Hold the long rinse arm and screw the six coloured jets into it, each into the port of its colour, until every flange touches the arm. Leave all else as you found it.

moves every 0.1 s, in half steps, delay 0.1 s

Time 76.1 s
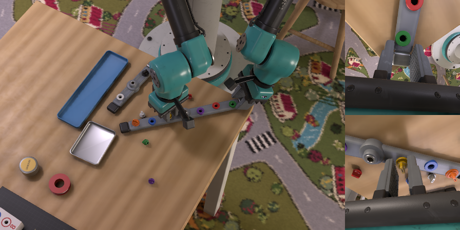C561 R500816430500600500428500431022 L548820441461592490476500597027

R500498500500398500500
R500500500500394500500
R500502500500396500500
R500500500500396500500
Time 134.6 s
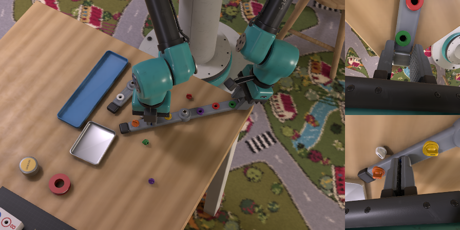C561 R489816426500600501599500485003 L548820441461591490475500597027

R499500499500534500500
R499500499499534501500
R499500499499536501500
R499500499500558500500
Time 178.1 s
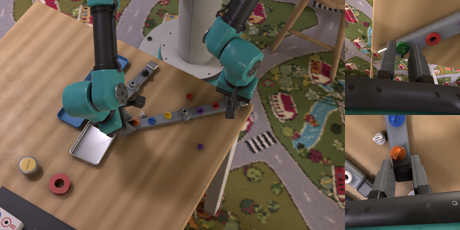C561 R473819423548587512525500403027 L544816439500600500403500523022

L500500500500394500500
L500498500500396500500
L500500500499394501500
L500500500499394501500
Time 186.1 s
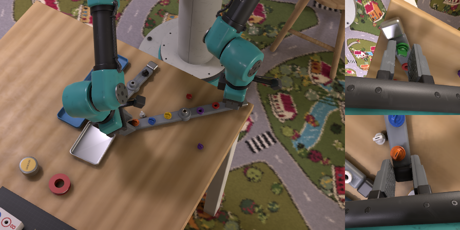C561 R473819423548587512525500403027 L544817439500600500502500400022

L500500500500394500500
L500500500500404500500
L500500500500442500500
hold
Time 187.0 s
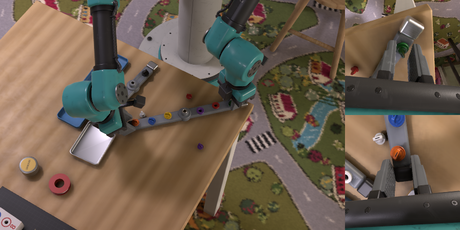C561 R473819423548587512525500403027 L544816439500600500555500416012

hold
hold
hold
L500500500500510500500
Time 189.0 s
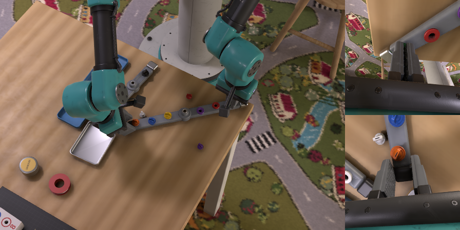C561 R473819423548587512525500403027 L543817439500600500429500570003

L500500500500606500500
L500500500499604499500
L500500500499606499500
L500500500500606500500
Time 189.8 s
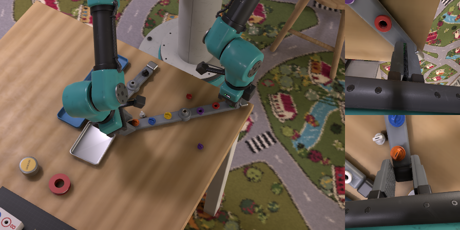C561 R473819423548587512524500403027 L543817439500600500572500570003

L500500500499606499500
L500500500500606500500
L500500500500606500500
L500500500500602500500
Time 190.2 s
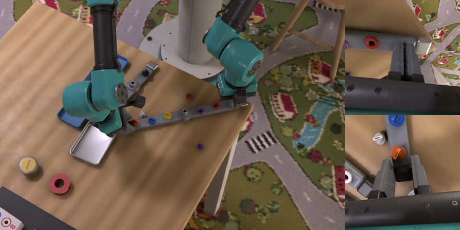C561 R473819423548587512524500403027 L543817439500600500600500497003

L500500500500604500519
L500500500500576500500
L500500500500532500500
L500500500500476500500
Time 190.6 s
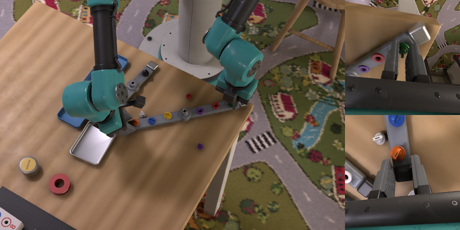C561 R473819423548587512525500403027 L543817439500600500585500447022

L500500500500426500500
L500500500500400500500
L500500500500396500500
L500500500500396500500
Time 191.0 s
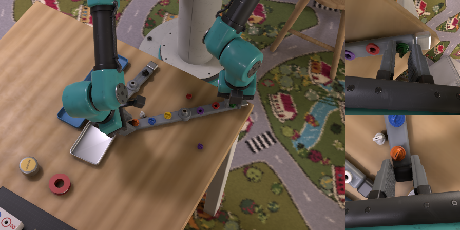C561 R473819423548587512525500403027 L543817439500600500600500509022

L500500500500394500500
L500500500500396500500
L500500500500394500500
L500500500500394500500
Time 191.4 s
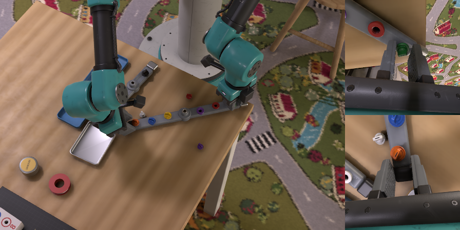C561 R473819423548587512525500403027 L543817439500600500563500578022

L500500500500396500500
L500500500500396500500
L500500500500394500500
L500500500500394500500
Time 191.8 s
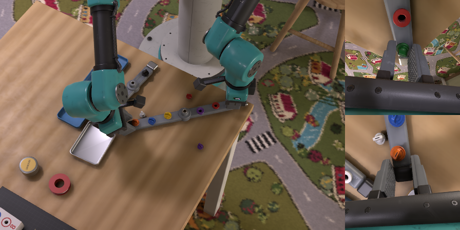C561 R473819423548587512525500403027 L543817439500600500488500599022

L500500500500396500500
L500500500500394500500
L500500500500394500500
L500500500500396500500
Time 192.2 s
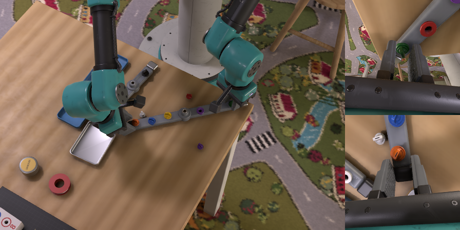C561 R473819423548587512525500403027 L543817439500600500421500561022

L500500500500394500500
L500500500500394500500
L500500500500394500500
L500500500500396500500
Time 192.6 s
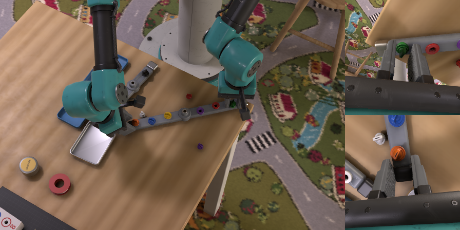C561 R473819423548587512525500403027 L543817439500600500401500486022

L500500500499396501500
L500500500499396501500
L500500500500396500500
L500500500500394500500
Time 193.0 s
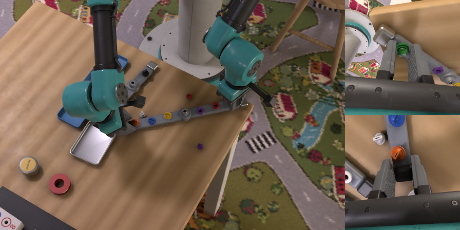C561 R473819423548587512525500403027 L543817439500600500440500420022

L500500500500394500500
L500500500500396500500
L500500500500396500500
L500500500499396501500
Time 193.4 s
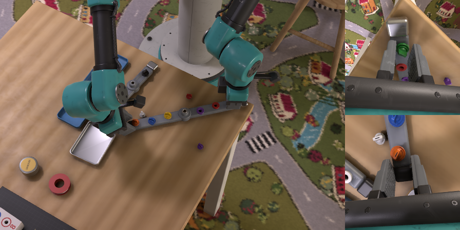C561 R473819423548587512525500403027 L543817439500600500516500401022

L500500500499412501500
L500500500500452500500
hold
hold
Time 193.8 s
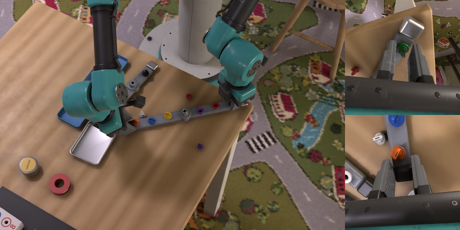C561 R473819423548587512525500403027 L543817439500600500555500416022

L500500500500502500478
hold
hold
hold
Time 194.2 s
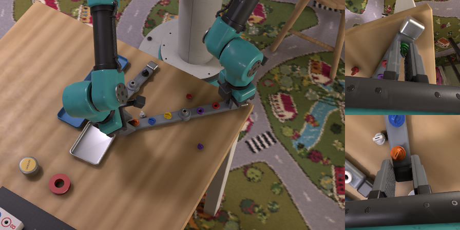C561 R473819423548587512525500403027 L543817439500600500554500416004

L500500500500502500500
L500500500500534500500
L500500500500576500500
L500500500500598500500
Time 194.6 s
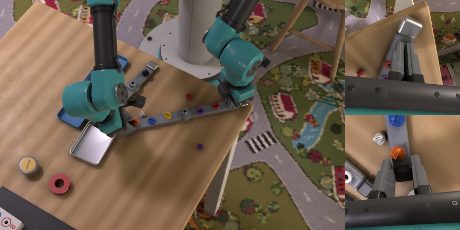C561 R473819423548587512525500403027 L543817439500600500520500402003

L500500500500602500500
L500500500500602500500
L500500500500602500500
L500500500500604500500
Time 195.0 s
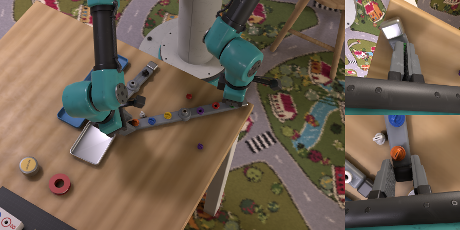C561 R473819423548587512525500403027 L543817439500600500454500411003

L500500500500602500500
L500500500500602500500
L500500500500600500500
L500502500500602500500
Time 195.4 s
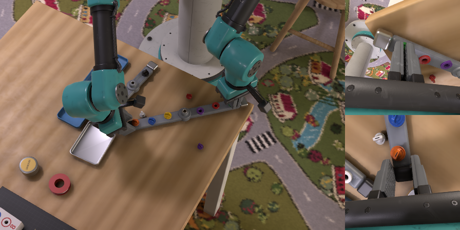C561 R473819423548587512525500403027 L543817439500600500405499468003

L500502500500602500500
L500500500499602499500
L500502500499604499500
L500502500500604500500
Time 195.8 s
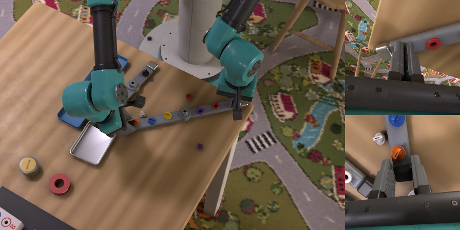C561 R473819423548587512525500403027 L543817439500600499410500544003

L500502500500600500500
L500502500500600500500
L500502500500602500500
L500502500499602499500
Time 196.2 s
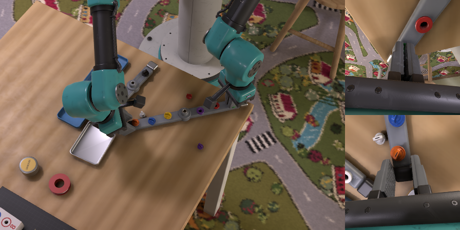C561 R473819423548587512525500403027 L543817439500600500466500594003

L500502500499602499500
L500502500500602500500
L500502500500600500500
L500502500500600500500
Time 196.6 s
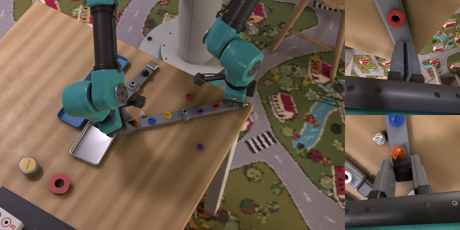C561 R473819423548587512525500403027 L543817439500600500541500591003

L500502500500602500500
L500502500500604500500
L500502500500592500500
L500502500500572500500
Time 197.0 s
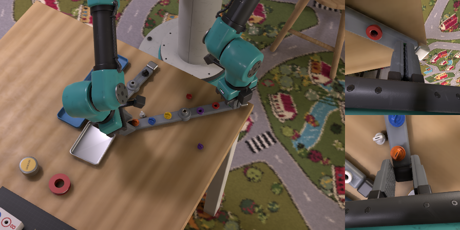C561 R473819423548587513525500403027 L543817439500600500592500539003

L500502500500556500500
L500502500500546500500
L500502500500538500500
L500502500500534500500
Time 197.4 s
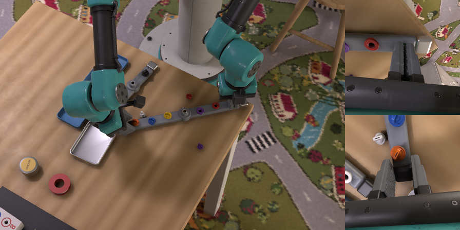C561 R473819423548587513525500403027 L543817439500600500600500504003

L500502500500528500500
L500500500500498500500
hold
hold
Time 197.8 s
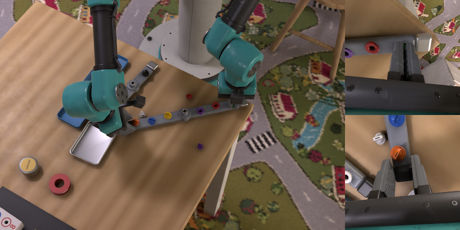C561 R473819423548587512525500403027 L543817439500600500600500499003

hold
hold
L500500500500502500518
hold
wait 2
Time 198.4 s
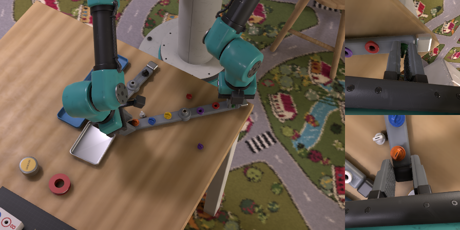C561 R473819423548587512525500403027 L543817439500600500600500498019

hold
hold
L500484500
L499466499500496500496
L494458492500476500500
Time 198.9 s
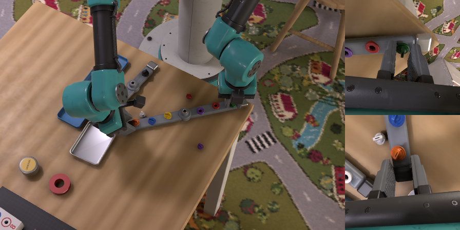C561 R473819423548587512525500403027 L543815439500600500600500499021

L490464485501452499500
L485480481501430499500
L482494475500412497500
L479500472500406497500
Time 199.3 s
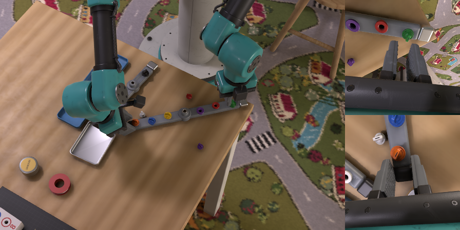C561 R473819423548587512525500403027 L540808435501600501588499547017

L478502471500404497500
L479502472500404497500
L479502472499404499500
L479500472499404499500
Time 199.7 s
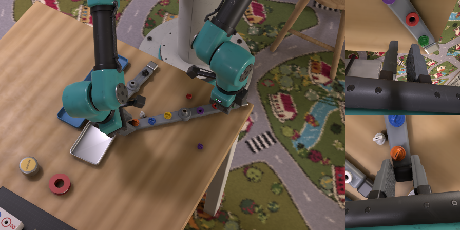C561 R473819423548587512525500403027 L536809430502600502542498591017

L479502472500404497500
L478502471497402497500
L478502471497402497500
L479502472499402499500
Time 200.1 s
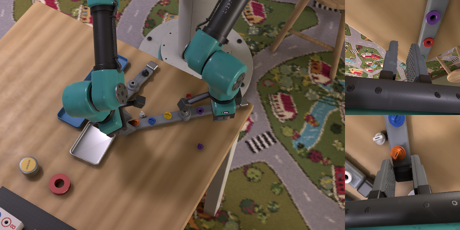C561 R473819423548587512525500403027 L531809423503600502470499595017

L479504472499404499500
L481502471497402497500
L481502471496402499500
L478502471497400500500
